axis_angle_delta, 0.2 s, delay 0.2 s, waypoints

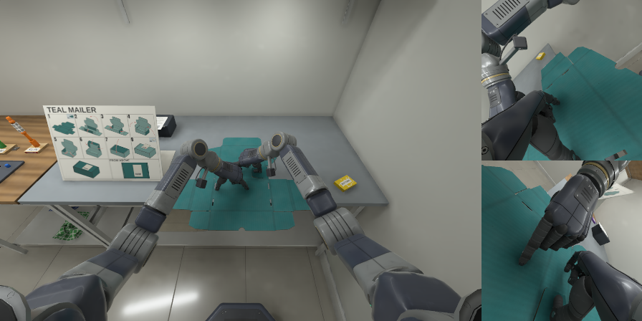R 633 -27 809, 22 0 -98, 17 98 3, 30, tips 15 15 107, 16 78 107, 6 44 75, -10 40 67, -21 39 60. L 540 34 813, 8 -1 -100, -3 100 -1, 74, tips 15 14 122, 15 -105 124, 6 -44 74, -10 -40 66, -22 -39 60. Base. Camera 111 0 1396, 71 0 -71, 1 -100 0

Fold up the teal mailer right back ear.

right position: 0.1 -3.4 3.2; rotation: 0.84 0.49 -0.22 0.3; gripper: 3.1; thumb: 0.1 0.0 0.0; index: 0.0 -0.1 0.1; middle: 0.0 0.0 0.0; ring: 0.0 0.0 0.0; little: 0.0 0.0 0.0
left position: 0.0 0.2 -1.5; rotation: 0.57 0.76 0.31 0.8; gripper: 6.0; thumb: 0.1 -0.7 0.2; index: 0.0 1.4 0.3; middle: 0.0 0.0 0.0; ring: 0.0 0.0 0.1; little: 0.1 0.1 0.0
base: 0.1 0.0 0.0
